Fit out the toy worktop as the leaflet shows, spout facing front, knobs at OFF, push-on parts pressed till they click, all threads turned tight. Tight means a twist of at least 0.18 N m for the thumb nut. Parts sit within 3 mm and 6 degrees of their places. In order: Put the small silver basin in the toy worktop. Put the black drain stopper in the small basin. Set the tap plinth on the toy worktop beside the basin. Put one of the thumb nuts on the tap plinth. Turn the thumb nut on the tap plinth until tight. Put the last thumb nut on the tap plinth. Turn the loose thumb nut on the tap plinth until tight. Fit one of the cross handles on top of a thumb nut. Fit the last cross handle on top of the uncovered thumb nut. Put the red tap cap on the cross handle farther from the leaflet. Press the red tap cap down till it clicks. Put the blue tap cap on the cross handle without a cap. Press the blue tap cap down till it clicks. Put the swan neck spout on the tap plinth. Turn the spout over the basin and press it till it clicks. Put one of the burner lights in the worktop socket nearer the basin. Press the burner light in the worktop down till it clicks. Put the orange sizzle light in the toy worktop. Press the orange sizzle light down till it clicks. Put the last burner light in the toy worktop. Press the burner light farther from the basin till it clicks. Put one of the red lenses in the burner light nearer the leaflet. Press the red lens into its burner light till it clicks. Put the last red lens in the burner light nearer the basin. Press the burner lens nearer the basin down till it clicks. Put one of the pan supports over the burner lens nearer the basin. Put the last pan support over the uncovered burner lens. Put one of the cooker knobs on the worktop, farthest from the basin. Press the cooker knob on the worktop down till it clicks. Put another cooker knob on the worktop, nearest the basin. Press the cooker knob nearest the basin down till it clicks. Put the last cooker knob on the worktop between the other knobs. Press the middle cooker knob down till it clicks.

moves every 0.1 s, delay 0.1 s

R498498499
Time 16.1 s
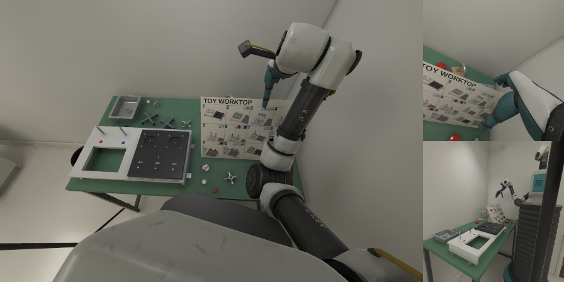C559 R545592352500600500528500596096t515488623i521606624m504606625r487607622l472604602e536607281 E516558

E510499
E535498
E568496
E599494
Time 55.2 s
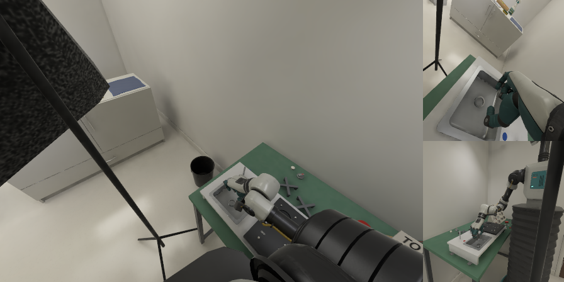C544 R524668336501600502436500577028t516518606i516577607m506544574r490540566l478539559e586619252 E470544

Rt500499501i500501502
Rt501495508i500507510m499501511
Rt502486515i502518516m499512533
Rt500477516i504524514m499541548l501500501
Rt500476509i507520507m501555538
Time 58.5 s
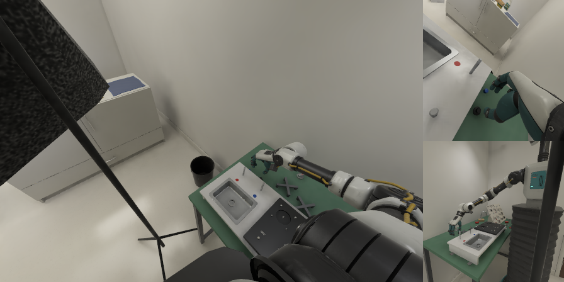C544 R563672372500600500433499574044t515518624i524576626m506577625r490540566l478539559e602591285 E470544

R505511495
hold
R498498500
hold
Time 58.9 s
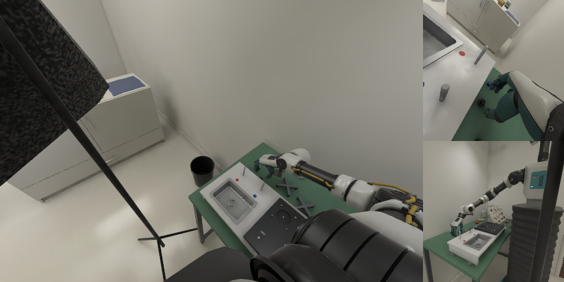C544 R565675370500600500433500574044t515518624i524576626m506577625r490540566l478539559e602592283 E470544

hold
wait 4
R499510499t500508500i500491500m500492500
R499522499t500503500i500498500m500499500
R498527499t500508499i500496499m500497499r500500498l501500499
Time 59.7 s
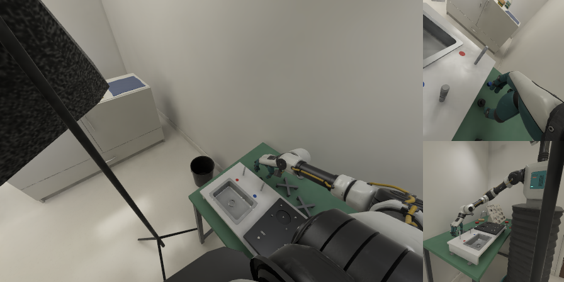C544 R565678370500600500433500574037t515521624i524572626m506573625r490540566l478539559e599597282 E470544

R498521500500500499500t500504500i500495500m500495500r500500501l501500500
R498513500i500495500m500496500r500500501
R499508499t500503500i500496500m500496500l500500501
Rt500501500i500499500m500499500
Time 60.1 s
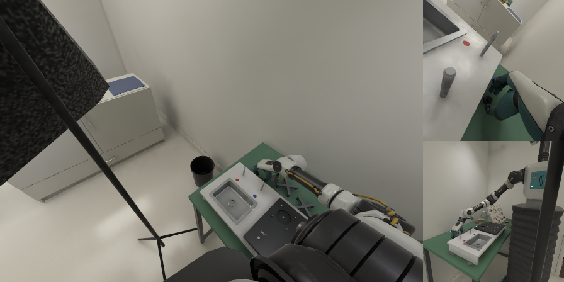C544 R564686370500600500433500574028t516526624i524567625m506569625r490540566l479539559e594605281 E470544

Rt500506498i500497499m500497499r500500499l500500499
Rt500501500i500499500m500499500r500500499l500499500
Rt500505499i500497499m500498499r500500498l500500499
Rt500508498i499496499m500496499r500500497l500500497
Rt499502501i500497501m500496501r500500501l500500501
